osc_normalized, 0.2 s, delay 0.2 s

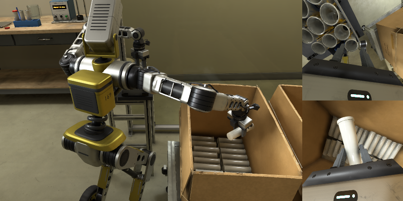R 244 -615 713, 32 -7 -94, -52 -84 -11, 41. L 376 1 893, 0 -3 -100, -35 -94 2, 47. Base. Camera -796 -694 1483, 75 41 -51, 46 -89 -4

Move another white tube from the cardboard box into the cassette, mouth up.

[0.055, 0.189, 0.305, -0.002, -0.127, 0.421, 0.49, -0.028, -0.314, 0.093, -0.313, 0.145, -0.062, 0.07, 0.000, 0.000, 0.000]
